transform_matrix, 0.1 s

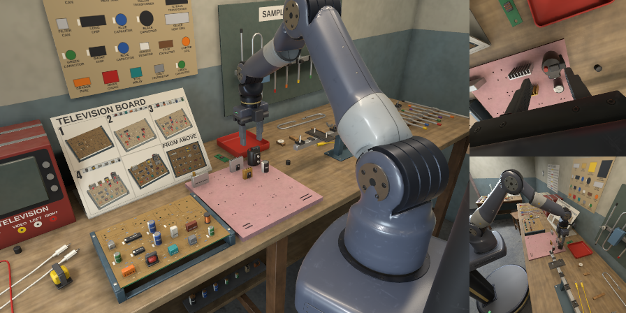R 565 -255 99, 0 1 -100, -28 -96 -1, 56. Base. Camera -31 540 564, 57 -67 -47, -78 -63 -4
matrix: 0.959 -0.283 0.001 0.565 -0.283 -0.959 0.008 -0.255 -0.002 -0.007 -1.000 0.099; gripper: 0.056
base: 0.000 0.000 0.000

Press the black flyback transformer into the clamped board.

matrix: 0.959 -0.283 0.002 0.567 -0.283 -0.959 0.002 -0.266 0.002 -0.002 -1.000 0.089
